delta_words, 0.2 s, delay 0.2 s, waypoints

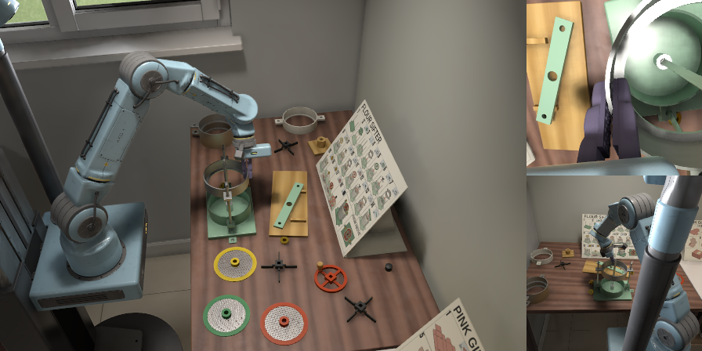R -84 989 1114, 5 91 -42, -99 0 -11, 3. Camera 1153, -2 67 75, 100 4 0

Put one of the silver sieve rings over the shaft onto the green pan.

R down 51 cw 1 close 3
